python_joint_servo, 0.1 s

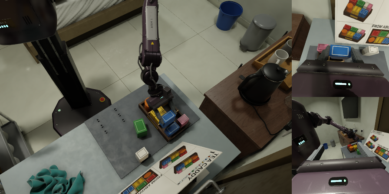R joints 37 97 -55 136 -3 52 -104, 318 -97 477, -8 99 -7, 99 8 -11, 110. L joints 41 84 -78 100 -9 -30 -75, 525 496 176, 68 24 -69, 34 -94 0, 66. Torso joints 896. Base. Camera 845 272 1015, -46 16 -87, 29 96 2
right.servo_j([0.651, 1.686, -0.965, 2.382, -0.044, 0.913, -1.815])
right.gripper.move(0.110)
left.servo_j([0.724, 1.465, -1.367, 1.738, -0.160, -0.517, -1.307])
left.gripper.move(0.066)
torso.move(0.896)
base.move(0.000, 0.000, 0.000)

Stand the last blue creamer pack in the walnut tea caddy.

right.servo_j([0.651, 1.685, -0.965, 2.379, -0.045, 0.913, -1.815])
left.servo_j([0.712, 1.490, -1.372, 1.741, -0.145, -0.504, -1.300])
left.gripper.move(0.062)
